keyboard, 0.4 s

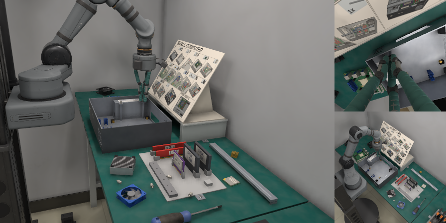R -88 390 1195, 0 100 1, 63 1 -78, 8. Base. Camera 491, 2 35 94, 100 -5 0

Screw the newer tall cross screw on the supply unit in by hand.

> q47 z5
